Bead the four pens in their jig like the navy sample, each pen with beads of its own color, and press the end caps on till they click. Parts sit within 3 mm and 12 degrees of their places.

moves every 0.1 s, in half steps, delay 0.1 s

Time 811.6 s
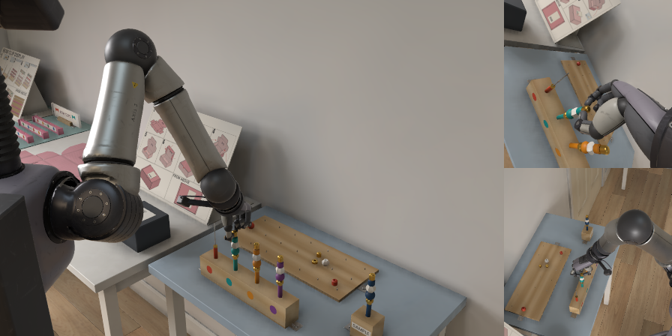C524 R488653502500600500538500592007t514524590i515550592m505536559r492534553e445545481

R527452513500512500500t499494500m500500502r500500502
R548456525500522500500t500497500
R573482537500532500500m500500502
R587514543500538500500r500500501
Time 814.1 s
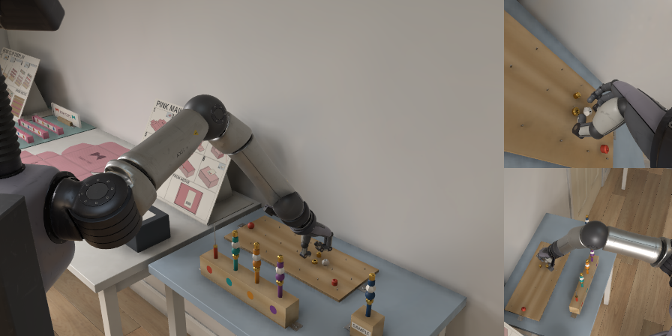C524 R537684524500600500585500552012t514521591i514556592m505536562r492534555e475582494

R500536500i500494500
Rt500501500i500494500
Rt500502500i501494500
Rt500503500i501495500
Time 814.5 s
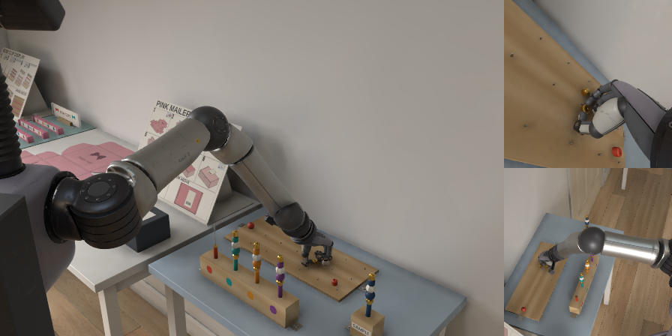C524 R538688524500600500585500552007t514524591i515550592m505536562r492534555e475586496

Rt500501500i500499500
Rt500501499i500499499m500500499r500500499
Rm500500498r500500498
hold
R497498499m500500498
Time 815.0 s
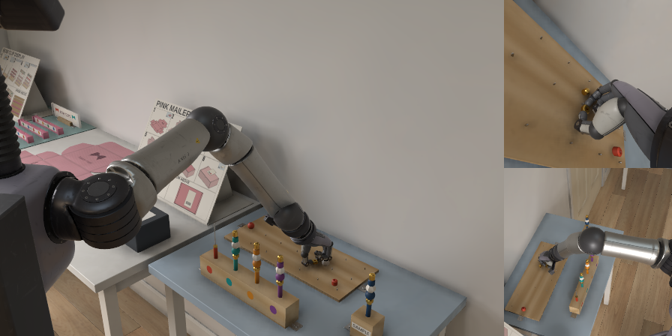C524 R538688524500600500585500552006t514524590i515549591m505536561r492534554e475586496

R497488499e491496505
R495476498e492484502
R486456498499498498500
R470440495499494498500
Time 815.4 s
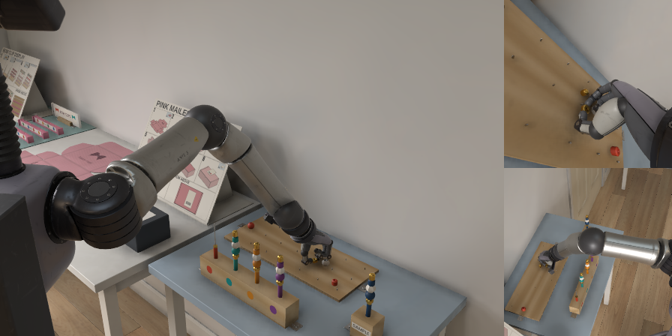C524 R537686524500600500585500552006t514524590i515549592m505536559r492534553e474584496

R442424491500482500500
R414416485500472500500
R392414481500466500500
R379416478500462500500
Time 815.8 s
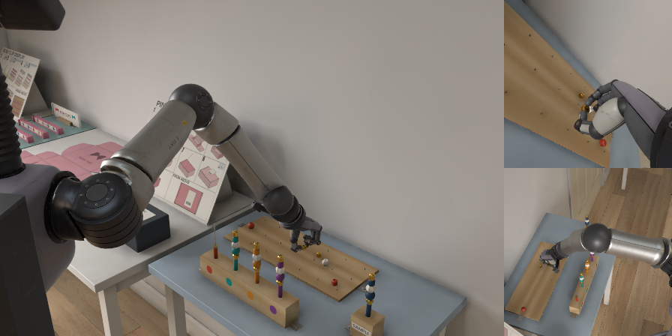C524 R526673523500600500578500563006t514524590i515549592m505536559r492534553e464571496

R375420478500462500500
R374424477500462500500e410420474
R372428478500462500500e409424466
R370430479498460501500e408428457
